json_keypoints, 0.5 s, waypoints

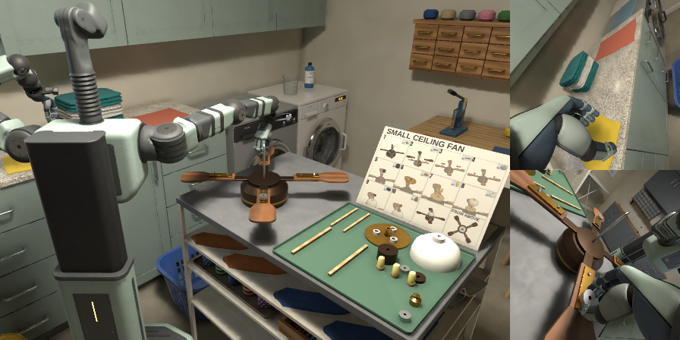R 469 -500 119, 0 -1 -100, -91 40 -1, 22, tips 12 22 105, 18 57 106, 3 57 105, -10 56 102. L 425 330 283, 0 0 -100, -99 -17 0, 48, tips 13 -9 104, 17 -70 106, 4 -70 105, -10 -71 103. Base. Camera -998 -497 712, 91 2 -42, 2 -100 -1
{"right": {"points": [468.2, -499.3, 239.0, 487.8, -508.6, 119.2, 449.6, -491.7, 118.9], "thumb": [12.5, 22.3, 104.9], "index": [17.9, 56.8, 105.7], "middle": [3.2, 56.6, 105.0], "ring": [-10.5, 56.4, 102.1]}, "left": {"points": [425.0, 329.9, 402.9, 391.9, 324.2, 282.8, 458.9, 335.5, 283.0], "thumb": [12.7, -9.1, 104.3], "index": [17.3, -69.9, 105.6], "middle": [3.5, -69.5, 105.2], "ring": [-10.5, -70.6, 102.6]}, "base": [0.0, 0.0, 0.000]}

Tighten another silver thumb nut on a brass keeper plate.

{"right": {"points": [468.1, -499.4, 239.0, 480.2, -505.4, 119.1, 457.2, -495.2, 118.9], "thumb": [13.4, 30.2, 102.9], "index": [17.5, 54.0, 104.6], "middle": [3.3, 55.0, 105.0], "ring": [-10.5, 51.4, 102.1]}, "left": {"points": [425.2, 330.1, 402.9, 391.8, 323.3, 282.8, 459.5, 335.5, 283.0], "thumb": [12.6, -8.7, 103.8], "index": [17.9, -70.3, 104.8], "middle": [3.3, -70.0, 105.7], "ring": [-10.4, -70.7, 102.6]}, "base": [0.1, 0.1, 0.000]}
